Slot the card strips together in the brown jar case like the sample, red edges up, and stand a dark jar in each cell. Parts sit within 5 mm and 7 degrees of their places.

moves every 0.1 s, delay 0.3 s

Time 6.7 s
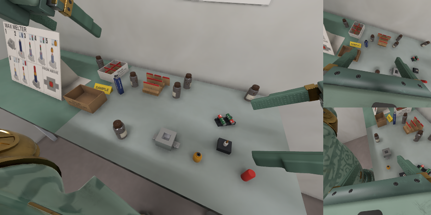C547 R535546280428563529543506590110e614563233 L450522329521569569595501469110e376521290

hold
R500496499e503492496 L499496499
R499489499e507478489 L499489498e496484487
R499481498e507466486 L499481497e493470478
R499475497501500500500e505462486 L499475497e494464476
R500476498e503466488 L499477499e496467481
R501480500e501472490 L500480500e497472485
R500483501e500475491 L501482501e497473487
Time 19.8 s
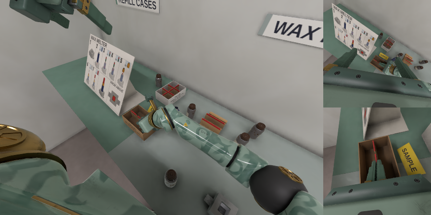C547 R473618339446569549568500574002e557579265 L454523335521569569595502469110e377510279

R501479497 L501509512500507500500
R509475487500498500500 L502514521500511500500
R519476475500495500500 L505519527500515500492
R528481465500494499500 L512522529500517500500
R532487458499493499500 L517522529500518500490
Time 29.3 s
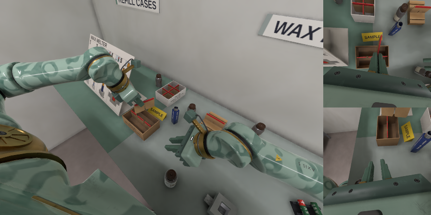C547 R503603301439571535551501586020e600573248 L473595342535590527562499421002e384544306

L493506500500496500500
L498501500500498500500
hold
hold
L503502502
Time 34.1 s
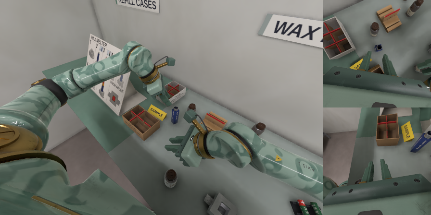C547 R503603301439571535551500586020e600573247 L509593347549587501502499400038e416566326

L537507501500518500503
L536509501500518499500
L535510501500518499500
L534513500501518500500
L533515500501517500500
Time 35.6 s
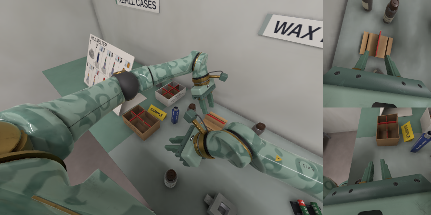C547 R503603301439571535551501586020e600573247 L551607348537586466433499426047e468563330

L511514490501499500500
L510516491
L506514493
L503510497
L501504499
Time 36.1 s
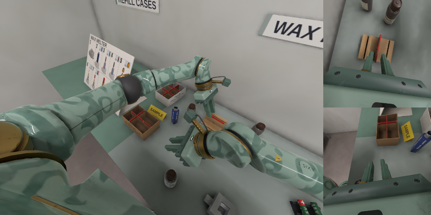C547 R503603301439571535551501586020e600573248 L555613345537587466433500425022e471566328

L500501499500500500497
L499500499500500500494
hold
L500499500
L500499500500500500484
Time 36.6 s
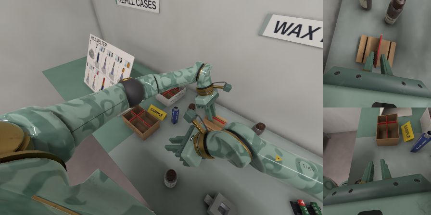C547 R503603301439571535551501586020e600573248 L556616344537587466433500425016e472567328

hold
hold
hold
L500490500
L501481499500499500500
L507478496500494500500
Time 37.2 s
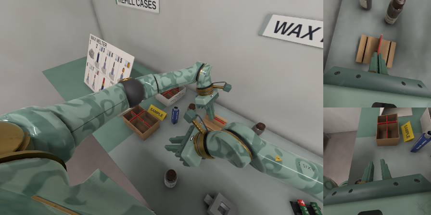C547 R503603301439571535551501586020e600573247 L556616344537587466433499425002e472567328

L513479491500488499500
L518479488501484499500e500504499
L521481487501483500500
L522484486500483500500
L521486486500485499500
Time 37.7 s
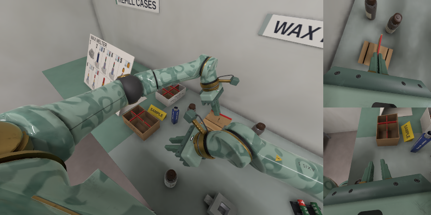C547 R503603301439571535551501586020e600573247 L561605341542587473446500416002e471565328

L516491490500488499500
L510495493500492499500
L505498496
hold
hold
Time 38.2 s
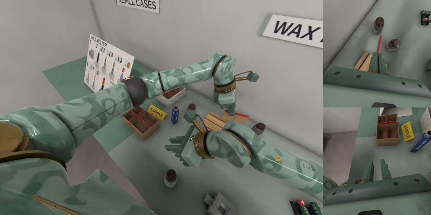C547 R503603301439571535551501586020e600573248 L571599335548586484468500405002e475566327

hold
B499500505
B494498517
B487494533
B481490548
B477488559
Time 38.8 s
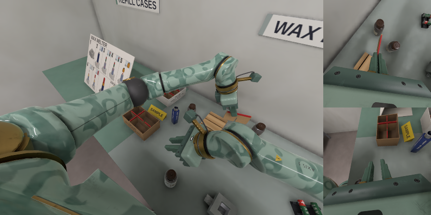C547 R503603301439571535551501586020e599573248 L571599335548586485469500405002e474566326

B475487565
B475487565
B477488560
B481490549
B486493536
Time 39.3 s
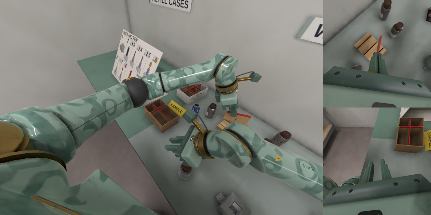C547 R503603301439571535551501586020e599573249 L571599335548586485469500405002e473566325

B493497519
hold
hold
hold
hold
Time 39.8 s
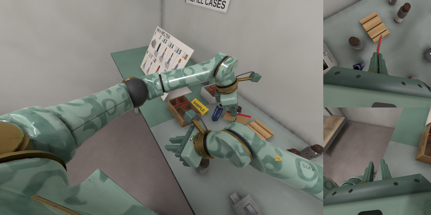C547 R503603302439571536551500586020e600573248 L571599335548586485469501405002e476566327

hold
hold
R502500500 L499498500
R510499499500502500500 L495492502500496500500
R522498499500505500500 L489485504500492501500
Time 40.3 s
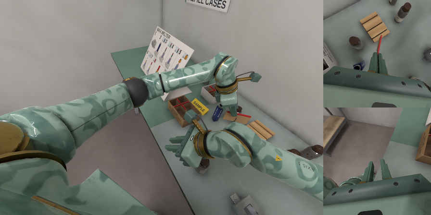C547 R503603301439571535551501586020e600573248 L571599335548586485469500405002e476566327

R536498498501509500500 L480477508500488501500
R547498497501511501506 L472473511500485502500
R553497497500512501500 L465475514500483502500
R556497497500513501505 L460480516500482502500
R556497497501513500500 L456490517499482502500
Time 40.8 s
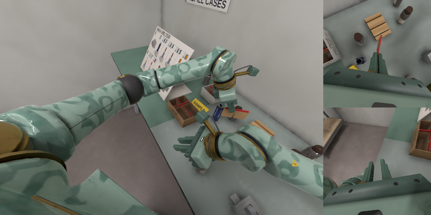C547 R515602301443570542559500581022e609572237 L564592338549587492483500402002e467563331

R556497497501513500505 L454499518499481503500e462504504
R556496497501513500500 L455510517499481503500
R556496497501513500505 L458519516499481502500
R556497496501512500500 L463526514499482502500
R556497496501512500504 L470529511499484502500
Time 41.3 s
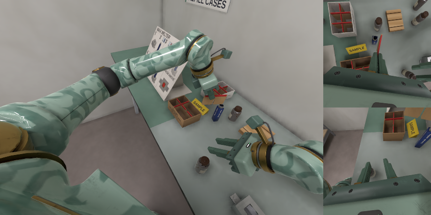C547 R546601300454569555577500564036e621568214 L542586347546589508517500402002e447563334

R557497497501513501500e506484468 L479525507500488502500
R557498497500513501505 L487518504500492501500
R557497497500513500500 L494509502500495501500
R557498497501513500506
R557499497501513500500 L500499499500500500500
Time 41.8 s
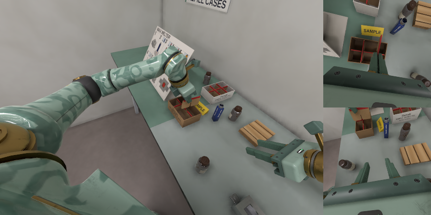C547 R577599299467568566590501544050e625560195 L526599353539590519544499410002e435569331

R557499498501513500505
R557500499501513500500
R556501499501513499500 L500500500
R554502499501513499500
R550502500501512500500
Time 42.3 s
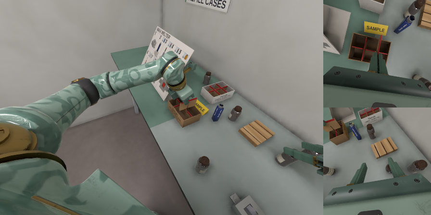C547 R609599298484567573598501521061e625556186 L525601353538590520547499412002e434569331

R539503501501509500500
R525503502500506499500
R512501501500503499500
R504500500
hold
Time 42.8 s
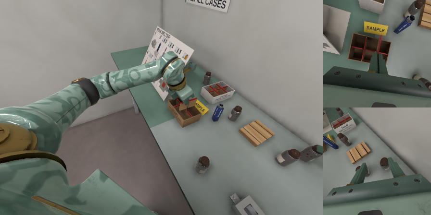C547 R635600298499566575600501501061e625557186 L525601353538590520547499412002e434569331

hold
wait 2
R499499499
L500499499
hold
R500500499
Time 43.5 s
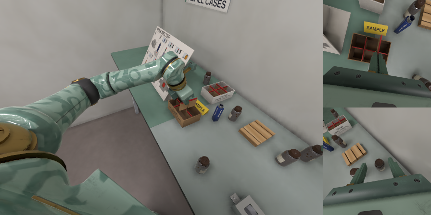C547 R637600299501566575600500499061e625557186 L525601353538590520547499412002e434569331

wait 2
R501505505500500500494 L500505499
R502512510500501500485 L499509499500501500500
R501517512 L500509500
R501519512 L501506501
R501517508 L501505500501500498500
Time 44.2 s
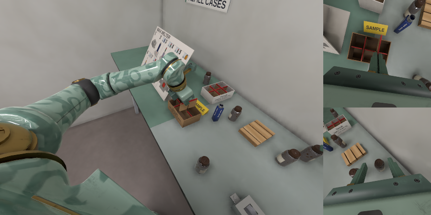C547 R637603301501566575600500499046e625558188 L525603353538590520546499411002e434570330

R500511504500500500494 L499505499501500497500
R500505501 L498506498502500496500
R499501500500500500460 L498508498502500496500
R499500500 L499510499502500497500
L499512499501500498500
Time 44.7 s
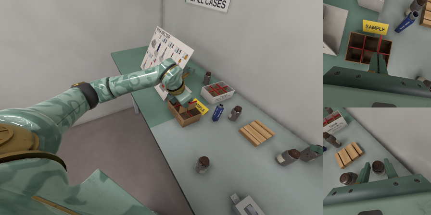C547 R638611305501566575600500498040e625563193 L525606353542588521546499411002e432573328

L499513499
L499513499
L500514500
L499516499
L500514499
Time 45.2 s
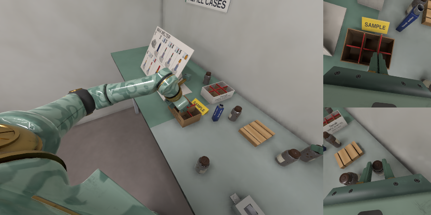C547 R638611305501566575600500498029e625563193 L524612353545586523546499411002e430577326

L500509499
L500505499
hold
hold
hold
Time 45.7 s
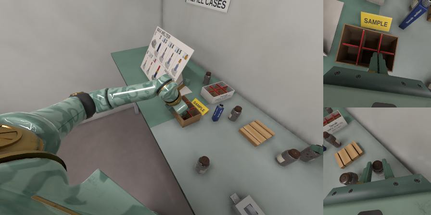C547 R638611305501566575600500498029e625563193 L525617353545586523546500411002e430579325

hold
R501500500
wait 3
L500502499499500500518
R500498501 L500499499
R498491501500499500500 L500489501
R495480502500498500500 L498479501501501499500
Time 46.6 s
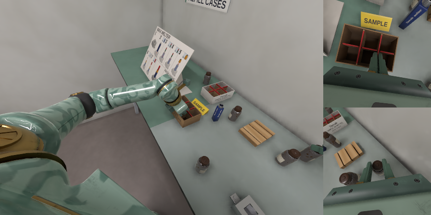C547 R638611305501566575600500498029e625563193 L524617353544587522546499411016e430579325

R488468505500496500500e504485502 L490474506502503497500
R480462508500494500500 L479474513503505494500
R470462513500493500500 L469479520503508491500
R463466516501493500500 L462486523503509490500e457494485
R459471518501493500500 L461491524504508490500
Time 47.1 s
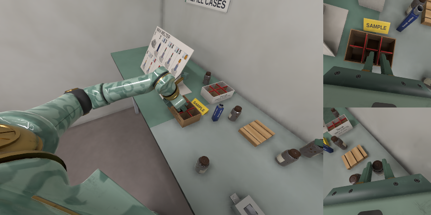C547 R633599307497566575600500504029e626558194 L520607356550584523542500409020e423575325

R456477520500492500500 L464494522503508491500
R454482521500492500500 L472496517502506493500
R453485521500493500500 L481498511502504495500
R453487521500493500500 L491499505501502497500
R453490521500492500500
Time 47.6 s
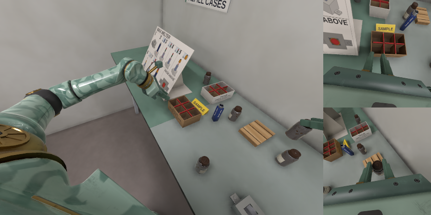C547 R610584317486566574598500518029e626555204 L501602367566573519528499404020e404571318

R452493521501492501500
R451495521501493501500
R451496521500493500500
R451498522500493500500
R452500522500493500500
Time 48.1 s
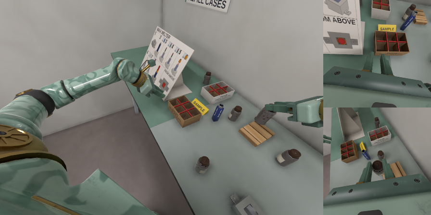C547 R584580328476565572595500532029e622556222 L499602368568571518526500404020e402570317

R452501521501492500500
R452503520501492500500
R452504520500493500500
R452506521500493500500
R453509521500493500500
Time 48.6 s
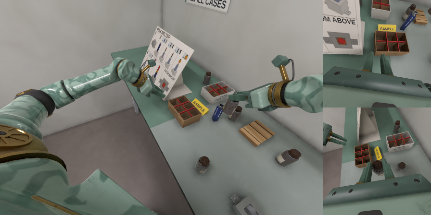C547 R557580340466566567589500545029e612557242 L499602368568571518527500404020e402570317

R454511520501493500500
R455513519501493500500
R457516518500493500500
R462517516500494500500
R472514512500495500500
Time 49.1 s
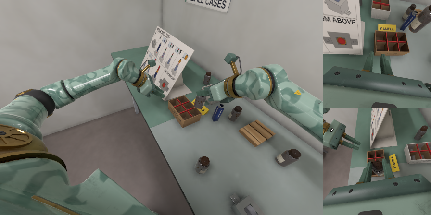C547 R531586351457566562582500557029e595560258 L499602368568571518527500404020e402570317

R482510508501497500500
R492505503
R498501500
hold
hold
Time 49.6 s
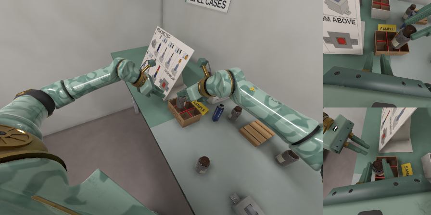C547 R517593357453566559578500563029e583562264 L499602368568571518527499404020e402570316

hold
R501507499
R501514498499500501500
R501514498
R500509499
R500504499
hold
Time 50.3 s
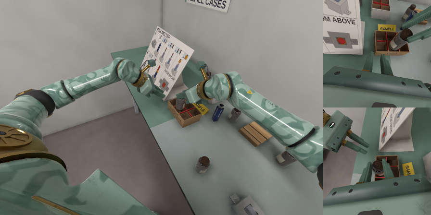C547 R517597357452566558578501563029e582565264 L499602368568571518527499404020e402570317

hold
hold
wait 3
R500507499
R500516499
R499522499
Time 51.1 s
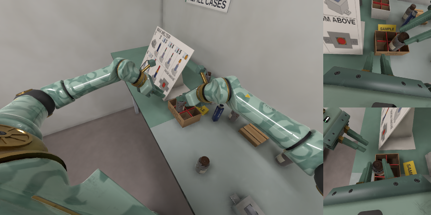C547 R518598357452566558578501563029e582565263 L499602368568571518527499404020e402570317

R500523499
R500517499
R500510499
hold
R500501500
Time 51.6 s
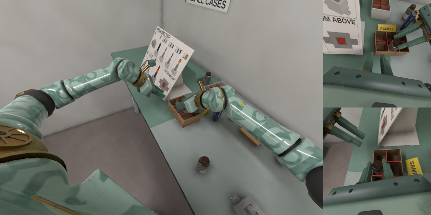C547 R517609357452566558578501563029e580571262 L499602368568571518527499404020e402570316

hold
hold
R500500500500500499510
R500498500500500499508
R500488499
R504479496500501500500
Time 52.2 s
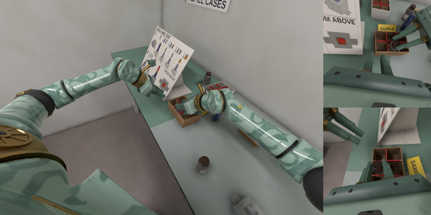C547 R518610357452566558578500563039e580571262 L499602368568571518527499404020e402570317

R517476486500504500500
R530477476500507500500 L501500498
R539482469500509500500 L509499493
R542488466500510501505 L519499487500501500500
R543491465500510501500 L530498480500503500500
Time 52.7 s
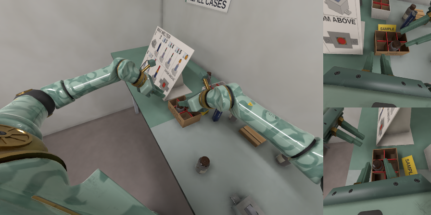C547 R525600351456566561581500558037e590567258 L499602368568571518527499404020e403570316

R543493464500509500507 L539497474500503499506
R543494464500509500500 L544497470501503499500
R544495464499510500509 L546497469501504499508
R544496464499510500500 L546496468500504499500
R544497465500510500500 L546496469500503499505
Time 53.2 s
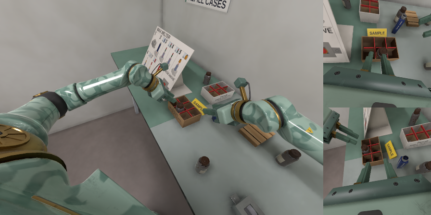C547 R548595333468565569591500542037e611567238 L516601357569570516522500403026e413576320

R544498464500510500500e520491454 L546496469500503499500
R544498464499510499503 L546496468501504499504
R544498464499509499500 L545497468501504499500
R544499464500509500500 L545497469500503499505
R545499464500510500500 L545497469500503499500
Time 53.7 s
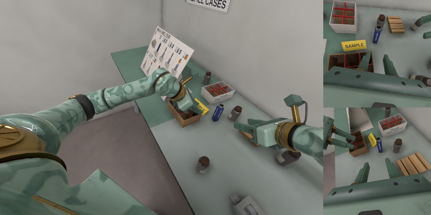C547 R572593314482566573597500524049e623563214 L542600340571569511516500401041e434582324

R544499464500510500503 L545497469500503499506
R543500465500510500500 L545498469500504498500
R544500465499510500500 L545498469500504498505
R544500465499509500500 L545498470501503499500e543493492
R544500464500509500504 L546499470501503499505e543485493
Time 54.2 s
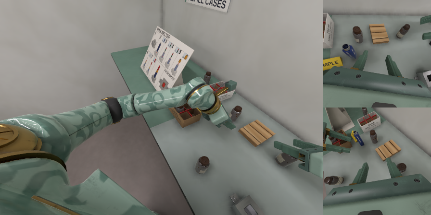C547 R597593294495566575600500506052e626556185 L568599324573568506509499400052e459584322

R544501464500510500500 L546500470500504499500e541481493
R544501465500510499500 L545501471500504499500e541484488
R544502465500510499500 L544503473500503498500e540485484
R544502465500510500503 L540504476500503498500e536488481
R543502464500509500500 L531502482
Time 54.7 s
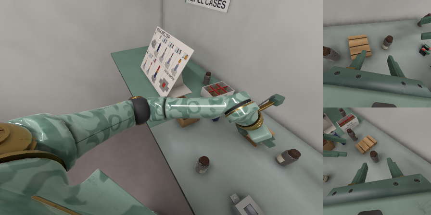C547 R621593275509566575599500488056e620542163 L594599307574567502502500400062e483577317

R544502465500509500500 L521502488500501499500e519493487
R544504465499510500500e489489485 L510501495
R544504466499510500503
R545504466500510500500
R544505466500510500500
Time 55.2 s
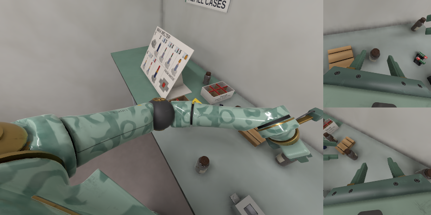C547 R646595256523566572595500470059e613532153 L609601299575566499499500400062e496572310

R543506467500510499500
R540507470500509500500
R531505478500507500500
R520504485500504500500
R509502492499502500500
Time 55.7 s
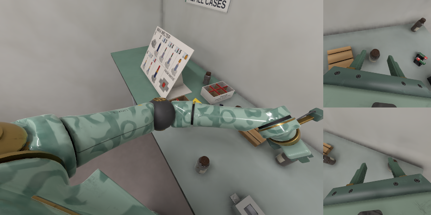C547 R670598239535566566588500453062e611530150 L609601299575566499499500400062e496572310

R503500498
hold
hold
hold
hold
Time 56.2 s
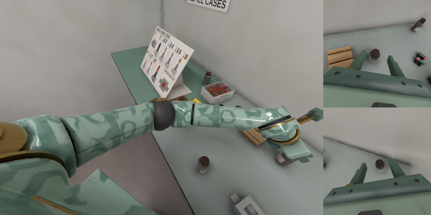C547 R676599235538566564586500450062e612531150 L609601299575566499499500400062e496572310

R499499500
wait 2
R502507503500500500493 L506504500500500500493e505495497
R505514506501501500484 L512508501500501500484e511491494
R508519508 L515513502
R508521508 L514516502
R505517506 L509514500
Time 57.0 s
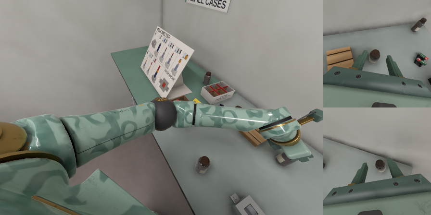C547 R677602237538566565586500449046e614533152 L612603299575566499499500400046e498570309

R502511503 L503510500
R500506501 L500505500
R499501500500500500497
hold
R500499499500500500497 L500499500500500500494
